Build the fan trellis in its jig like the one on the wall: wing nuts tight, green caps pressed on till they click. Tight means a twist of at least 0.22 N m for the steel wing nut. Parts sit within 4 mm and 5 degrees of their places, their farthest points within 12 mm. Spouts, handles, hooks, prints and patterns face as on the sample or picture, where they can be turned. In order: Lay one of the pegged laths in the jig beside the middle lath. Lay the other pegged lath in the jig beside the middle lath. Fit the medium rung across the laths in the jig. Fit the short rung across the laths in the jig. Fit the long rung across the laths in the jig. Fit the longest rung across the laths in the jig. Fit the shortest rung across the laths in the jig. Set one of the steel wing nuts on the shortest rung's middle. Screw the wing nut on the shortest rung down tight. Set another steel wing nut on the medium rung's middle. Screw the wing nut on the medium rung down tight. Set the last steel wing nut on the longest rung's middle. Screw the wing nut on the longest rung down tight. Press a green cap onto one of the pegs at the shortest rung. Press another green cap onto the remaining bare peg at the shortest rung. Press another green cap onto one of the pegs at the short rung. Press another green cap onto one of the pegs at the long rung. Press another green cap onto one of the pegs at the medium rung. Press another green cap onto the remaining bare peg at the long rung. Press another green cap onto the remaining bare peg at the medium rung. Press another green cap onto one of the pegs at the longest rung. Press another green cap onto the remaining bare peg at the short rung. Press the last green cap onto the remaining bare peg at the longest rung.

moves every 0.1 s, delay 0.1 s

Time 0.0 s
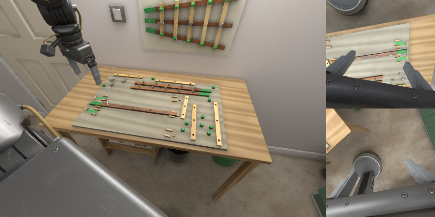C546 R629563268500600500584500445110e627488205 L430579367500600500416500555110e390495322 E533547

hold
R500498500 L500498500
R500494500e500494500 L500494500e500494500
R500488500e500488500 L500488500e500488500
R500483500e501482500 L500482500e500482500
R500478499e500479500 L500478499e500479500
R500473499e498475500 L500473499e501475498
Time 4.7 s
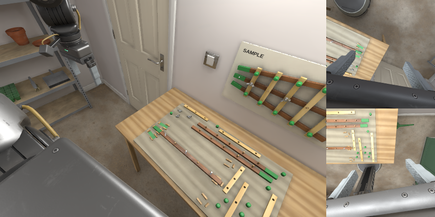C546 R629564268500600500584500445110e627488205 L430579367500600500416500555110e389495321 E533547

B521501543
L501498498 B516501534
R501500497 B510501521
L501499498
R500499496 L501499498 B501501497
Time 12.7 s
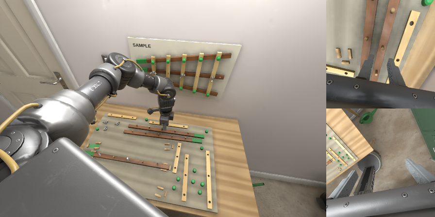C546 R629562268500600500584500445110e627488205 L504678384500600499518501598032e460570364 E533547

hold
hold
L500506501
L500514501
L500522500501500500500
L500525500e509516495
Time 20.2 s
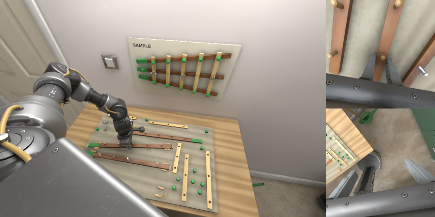C546 R629562268500600500584500445110e627488205 L452691358500600500497500400031e411574357 E533547

hold
hold
L500496500
L500489500
L501480501
L502471501
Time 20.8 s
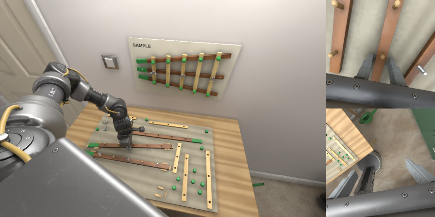C546 R629562268500600500584500445110e627488205 L452689358500600500497500400035e411573357 E533547

L512468504
L528472509500501500500
L544482515500503500500e538491517
L555491519500504500500e552496519
L560497521500505501500e557503516
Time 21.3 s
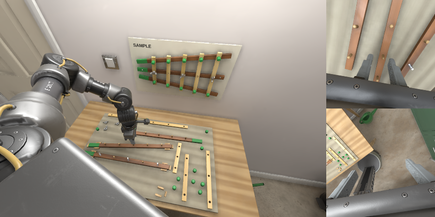C546 R629562268500600500584500445110e627488205 L462676362501600501496501400035e416566360 E533547

L562500521500506501500e560506512
L558503520500506500500e558505508
L553506518500505499500
L542510514500504499500
L525513508
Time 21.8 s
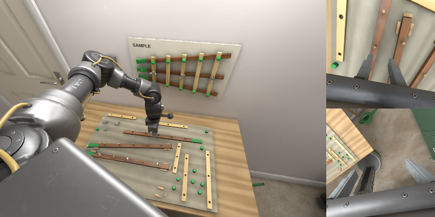C546 R629562268500600500584500445110e626488205 L489676371500600500487500401035e444569365 E533547

L511511504501501500500
L503506502
hold
L499500500500500500500
hold
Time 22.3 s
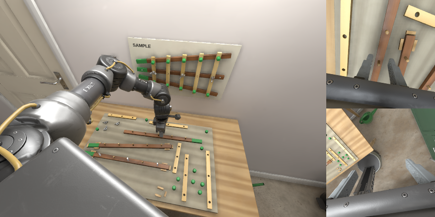C546 R629562268500600500584500445110e627488205 L499681374500600500484500401035e452572365 E533547

L500500500
L500505500
L500511500
L499517500
L499520500
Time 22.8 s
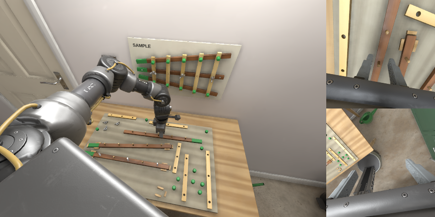C546 R629562268500600500584500445110e627488205 L499683374500600500484500401035e453573364 E533547

L499518500
L500514500
L500507500
hold
L500500500
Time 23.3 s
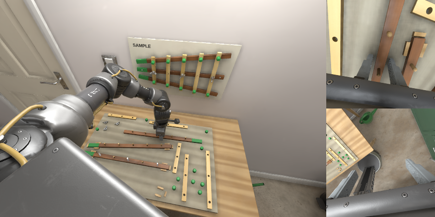C546 R629562268500600500584500445110e627488205 L498691374500600500484500401035e455579363 E533547

L500500500500500500465
hold
hold
hold
hold
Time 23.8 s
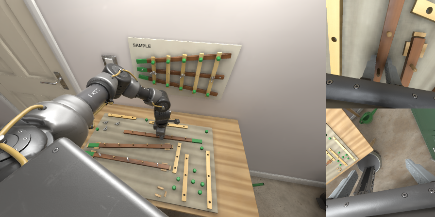C546 R629562268500600500584500445110e627488205 L498691374500600500484500401021e455579363 E533547

hold
L500492500
L500484500
L499473500
L496468496500499500500
L488470486500492500500
L478477476500483500500
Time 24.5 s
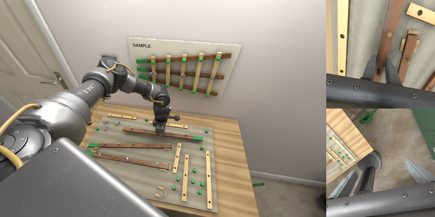C546 R629562268500600500584500445110e627488205 L498682373500600501484501401021e451573364 E533547

L472488471499473500500
L473495472499466500500
L476500474499463500500
L479500477500462500500e478504496
L481500478500462500500e481504496
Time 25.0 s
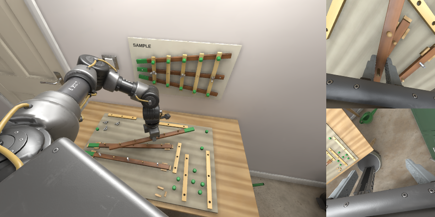C546 R629562268500600500584500445110e627488205 L487675362500600500525500403021e436571364 E533547

L482500479500463500500e482504496
L482501480499462500500
L482500481499462500500
L482500481499462500500
L483500481500463500500
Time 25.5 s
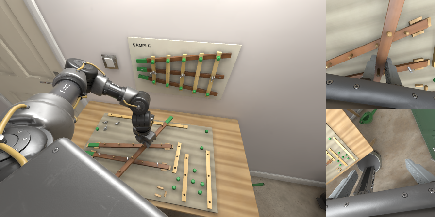C546 R629562268500600500584500445110e626488205 L477675351500600500583500444021e426573362 E533547

L484500482500463500500
L484500482500463500500
L483500481499463500500e486500495
L483499481499463500500e486499495
L482499481500463500500
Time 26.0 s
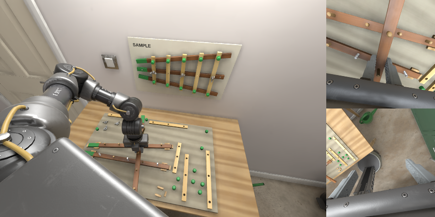C546 R629562268500600500584500445110e626488205 L468675341500600500600500507021e417575359 E533547

L482500481500462500500
L481500480500462500500
L480500479499463500500
L478500476499463500500
L477500474499464500500
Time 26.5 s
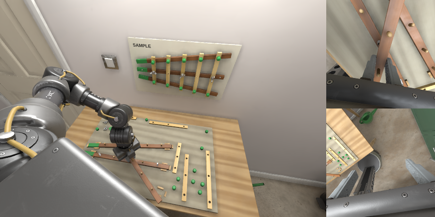C546 R629562268500600500584500445110e627488205 L459675332500600500575499566021e409577355 E533547

L473502471500468501500
L472505470500475501500
L478508476500485500500
L486510485e486502491
L493507493
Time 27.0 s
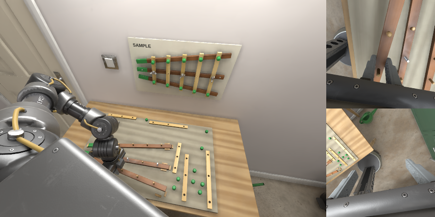C546 R629562268500600500584500445110e627488205 L446677318500600500534500594021e398579348 E533547

L498503498500500500500
hold
hold
hold
L500506500
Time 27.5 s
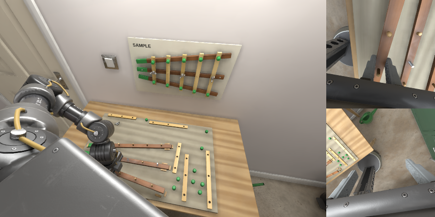C546 R629562268500600500584500445110e626488205 L444679316500600500534500594021e396580347 E533547

L500513500
L500521500
L501524500
L500521500
L500514500
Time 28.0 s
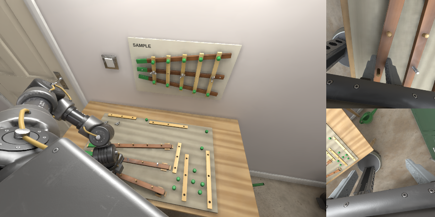C546 R629562268500600500584500445110e627488205 L445687317500600500534500594021e397584346 E533547

L500506500
hold
L500501500
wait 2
L500501500500500500514
hold
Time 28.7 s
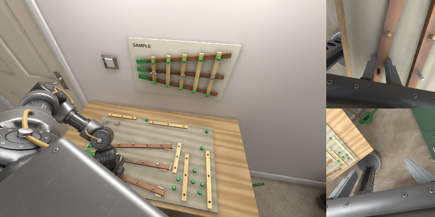C546 R629562268500600500584500445110e627488205 L445690317500600500534500594021e398586345 E533547

hold
hold
L500495500
L500487500
L501477500
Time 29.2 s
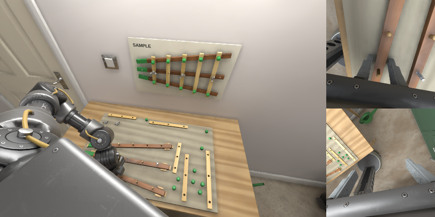C546 R629562268500600500584500445110e627488205 L445690316500600500534500594035e398586345 E533547

L504468500
L518468500500503500497e521491517
L537475500500508500500e551501528
L555486500500517501500
L566494501500526501500
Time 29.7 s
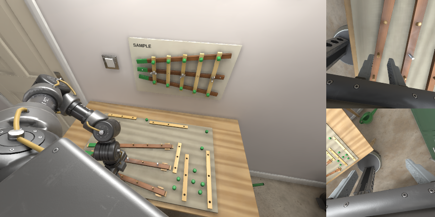C546 R629562268500600500584500445110e627488205 L452677317501600500538500593032e406582352 E533547

L570498502500533501500
L570499500500537500500e589502513
L569500500501540500500e588493508
L568500500501542500500e579490502
L568499500500542500500e569492495
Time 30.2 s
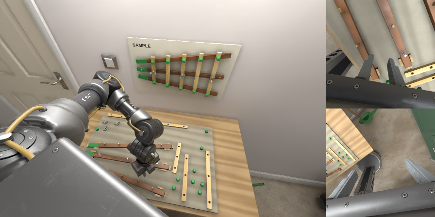C546 R629562268500600500584500445110e626488205 L485675317500600500582500557032e450584361 E533547

L570499500500540500500e563494490
L567502501500536500500e556496487
L563505501500531500500e550498484
L549510500500522499500e537501485
L532513500500514499500
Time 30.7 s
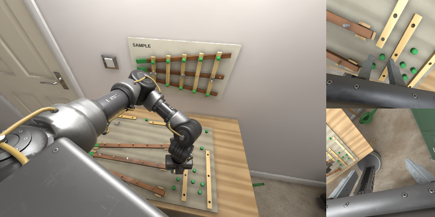C546 R629562268500600500584500445110e626488205 L519676317499600500600501495032e480581356 E533547

L514512500500507499500
L503507500
L500502500
hold
hold
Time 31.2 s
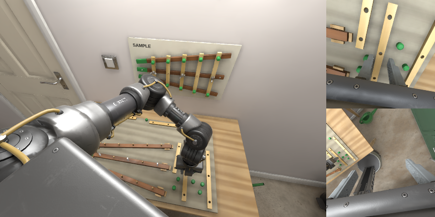C546 R629562268500600500584500445110e627488205 L528681316500600500598500482032e487583352 E533547

L500505500
L499511501
L499518501
L499520501
L500518500
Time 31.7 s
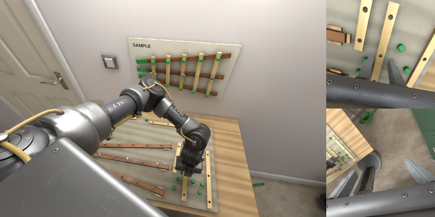C546 R629562268500600500584500445110e626488205 L528685317500600500598500482032e487586351 E533547

L500514500
hold
L500503500
hold
L499500500500500500468
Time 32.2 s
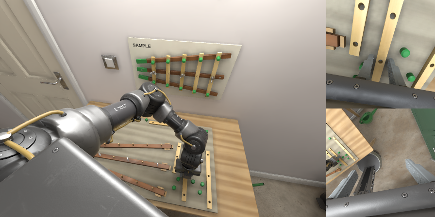C546 R629562268500600500584500445110e626488205 L528691317500600500598500482032e486590350 E533547

hold
hold
hold
hold
hold
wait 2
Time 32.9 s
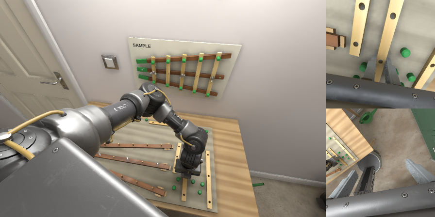C546 R629562268500600500584500445110e627488205 L528691317500600500598500482019e486590350 E533547

L500492500
L500484500
L500474500
L495469501
L480470505
L462477509
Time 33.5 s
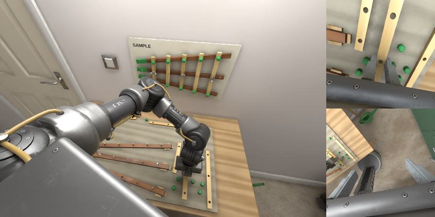C546 R629562268500600500584500445110e626488205 L527681317501600500598499482019e486584352 E533547

L447488513e455488520
L439496516e445491519
L436500517
L435500516
L436500515
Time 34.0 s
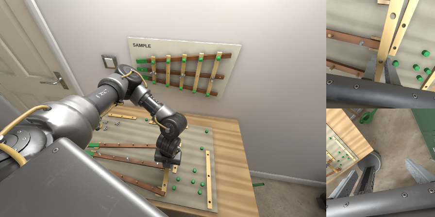C546 R629562268500600500584500445110e627488205 L502675324501600500598499482019e463578362 E533547

L437500515
L437500516
L437501516e426487489
L440502515
L447504514
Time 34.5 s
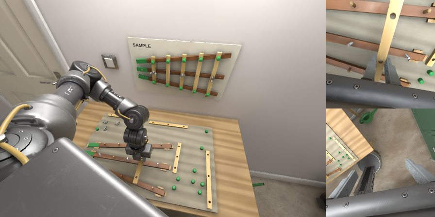C546 R629562268500600500584500445110e626488205 L473675331500600500598500482019e425575361 E533547

L463507510
L479510506
L492507503
L498503501
L500500500
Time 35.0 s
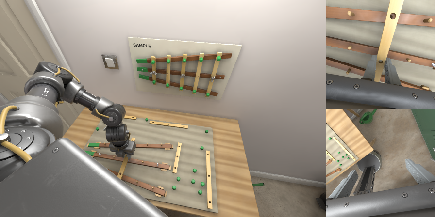C546 R629562268500600500584500445110e627488205 L454679337500600500598500482019e406572355 E533547

hold
hold
hold
L500506500
L501512501
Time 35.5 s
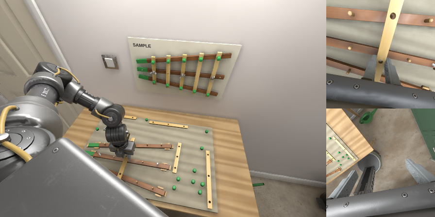C546 R629562268500600500584500445110e627488205 L453679336500600500598500482019e406572355 E533547

L501516501
L500515500
L499514500
L499512500
L500507500
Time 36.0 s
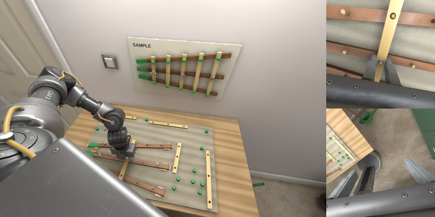C546 R629562268500600500584500445110e626488205 L453686337500600500598500482019e407576354 E533547

hold
hold
L500500499500500500514
hold
hold
L500500500
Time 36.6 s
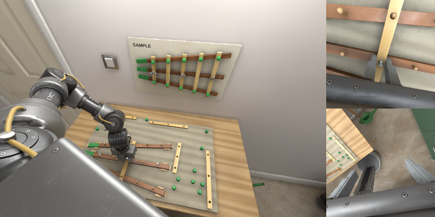C546 R629562268500600500584500445110e627488205 L453687337500600500598500482024e407578354 E533547

hold
hold
L500496500
L500489500
L500479502
L499470505e494478503
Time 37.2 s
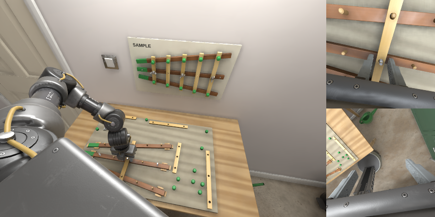C546 R629562268500600500584500445110e626488205 L453686337500600500598500482033e407577354 E533547

L494472519500495500500e489476500
L488482539500486500500
L482493556500476501500
L481498563500468500500
L480500564500462500500
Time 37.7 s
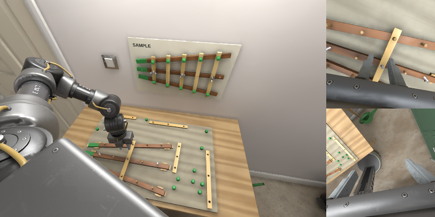C546 R629562268500600500584500445110e626488205 L450675347500600500600500494033e401567354 E533547

L481500563500458500500
L481499563500456500500
L481499563500455500500
L481499563501455500500e520502511
L480500564501457501500e527507513
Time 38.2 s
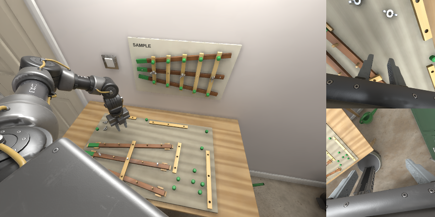C546 R629562268500600500584500445110e626488205 L440675382501600499575500566033e402566354 E533547

L481502562501462501500e534512514
L483507556500468501500e544520514
L487510544500477500500e547521512
L492513527501486500500
L496511513501494501500
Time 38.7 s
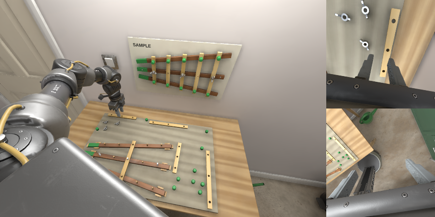C546 R629562268500600500584500445110e627488205 L432677409500600499526501597033e421573360 E533547

L498507504
hold
hold
L500500500501500500500
L500500500
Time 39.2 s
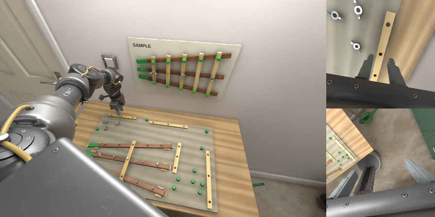C546 R629562268500600500584500445110e627488205 L430680414500600500517500599033e427578361 E533547

hold
L500501500
L500505500
L501511499
L501517499
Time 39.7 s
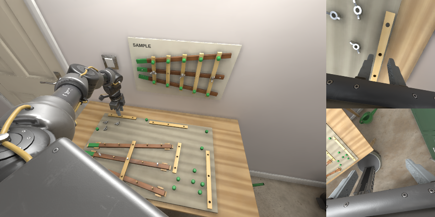C546 R629562268500600500584500445110e627488205 L430681415500600501517499599033e427578361 E533547

L500521499
L500519500
L500514500
L500507500
L500503500
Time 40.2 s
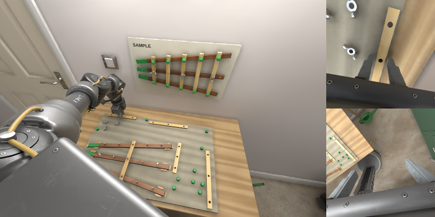C546 R629562268500600500584500445110e627488205 L430690414500600500517500599033e434587359 E533547

hold
L500500500500500500467
hold
hold
hold
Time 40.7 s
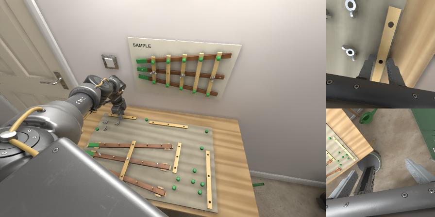C546 R629562268500600500584500445110e627488205 L430690414500600500517500599031e436588359 E533547

hold
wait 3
L500493500
L500485500
L500474499
L500469494
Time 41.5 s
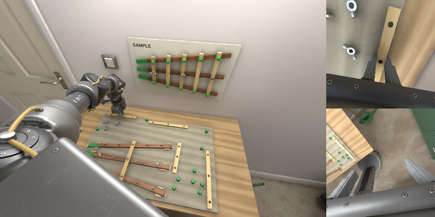C546 R629562268500600500584500445110e626488205 L430688414500600501517499599019e432585359 E533547

L500471481499504500500
L501476466499511500500
L503485451499523500500
L504493441500535499500
L504500435499545500500
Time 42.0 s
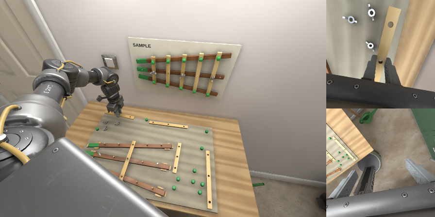C546 R629562268500600500584500445110e627488205 L431675403499600501532500595019e410570357 E533547

L503501434499551500500
L504501435499553500500
L503501435499554499500
L504501435499551499500
L503501436499546500500
